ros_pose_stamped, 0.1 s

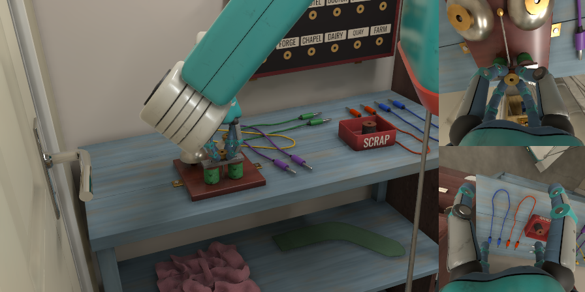R 483 14 981, 0 0 -100, 0 100 0, 126, tips 0 -73 123, 72 0 123, 0 72 123, -72 0 123. L 251 504 881, -1 0 -100, 91 -41 -1, 20, tips 0 16 124, 16 0 124, 0 -17 124, -17 0 124. Base. Camera -566 302 1324, 86 22 -45, 22 -97 -5
right_pose: {position: {x: 0.4830, y: 0.0144, z: 0.9809}, orientation: {x: 0.000, y: -1.000, z: 0.000, w: 0.001}}
right_gripper: {position: 0.1261}
right_thumb: {thumb_x: 0.0000, thumb_y: -0.0726, thumb_z: 0.1232}
right_index: {index_x: 0.0724, index_y: 0.0000, index_z: 0.1233}
right_middle: {middle_x: 0.0000, middle_y: 0.0724, middle_z: 0.1233}
right_ring: {ring_x: -0.0724, ring_y: 0.0000, ring_z: 0.1233}
left_pose: {position: {x: 0.2510, y: 0.5040, z: 0.8813}, orientation: {x: -0.841, y: -0.542, z: 0.004, w: 0.001}}
left_gripper: {position: 0.0199}
left_thumb: {thumb_x: 0.0000, thumb_y: 0.0160, thumb_z: 0.1239}
left_index: {index_x: 0.0165, index_y: 0.0000, index_z: 0.1240}
left_middle: {middle_x: 0.0000, middle_y: -0.0173, middle_z: 0.1242}
left_ring: {ring_x: -0.0172, ring_y: 0.0000, ring_z: 0.1243}
base: {forward: 0.0000, left: 0.0000, turn_left: 0.000}

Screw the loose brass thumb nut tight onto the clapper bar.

right_pose: {position: {x: 0.4829, y: 0.0143, z: 0.9809}, orientation: {x: 0.000, y: -1.000, z: 0.000, w: 0.000}}
left_pose: {position: {x: 0.2508, y: 0.5047, z: 0.8813}, orientation: {x: -0.842, y: -0.540, z: 0.004, w: 0.001}}
left_gripper: {position: 0.0041}
left_thumb: {thumb_x: 0.0000, thumb_y: 0.0087, thumb_z: 0.1202}
left_index: {index_x: 0.0053, index_y: 0.0000, index_z: 0.1182}
left_middle: {middle_x: 0.0000, middle_y: -0.0051, middle_z: 0.1186}
left_ring: {ring_x: -0.0050, ring_y: 0.0000, ring_z: 0.1185}
base: {forward: -0.0002, left: 0.0000, turn_left: 0.000}
